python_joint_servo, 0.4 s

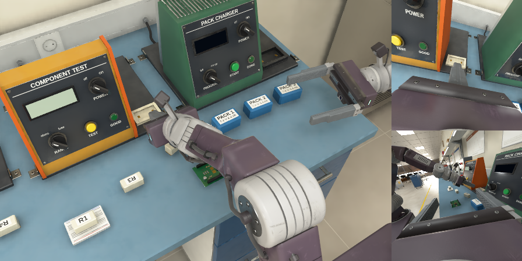R joints 31 29 107 75 99 40, 440 -128 151, 25 97 -7, 97 -25 4, 110. L joints -5 22 106 45 -5 138, 629 156 68, 82 -1 -57, -1 -100 1, 0. Torso joints 427. Camera 48 388 793, 53 -32 -78, -51 -86 0
right.servo_j([0.549, 0.510, 1.860, 1.306, 1.724, 0.701])
right.gripper.move(0.110)
left.servo_j([-0.081, 0.380, 1.857, 0.784, -0.080, 2.406])
left.gripper.move(0.000)
torso.move(0.427)

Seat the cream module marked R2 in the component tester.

left.servo_j([-0.290, 0.289, 2.075, 1.186, -0.440, 2.282])
left.gripper.move(0.053)
